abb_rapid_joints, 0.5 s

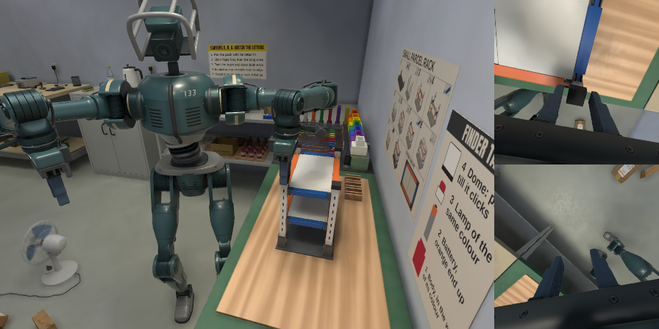R joints 98 38 -81 83 -85 104 -85, 519 -209 305, 0 0 -100, -75 -66 0, 41. L joints 104 69 -93 108 -82 98 -72, 420 338 265, 0 0 -100, 93 -37 0, 39. Torso joints 422. Base. Camera 1091 194 645, -89 5 -45, 7 100 -3
T_ROB_R: MoveAbsJ [98.0,38.1,-80.9,83.1,-85.3,104.5,-84.9], vmax, fine, tool0;
T_ROB_R: g_MoveTo 40.7;
T_ROB_L: MoveAbsJ [104.4,68.7,-93.2,107.5,-82.0,98.1,-72.5], vmax, fine, tool0;
T_ROB_L: g_MoveTo 39.1;
Set_torso [421.7];
Set_base [0.0,0.0,0.0];

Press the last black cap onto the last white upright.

T_ROB_R: MoveAbsJ [98.0,38.1,-80.9,83.3,-85.3,104.5,-84.8], vmax, fine, tool0;
T_ROB_R: g_MoveTo 41.1;
T_ROB_L: MoveAbsJ [108.1,71.3,-89.6,114.1,-77.4,103.5,-67.4], vmax, fine, tool0;
T_ROB_L: g_MoveTo 79.1;
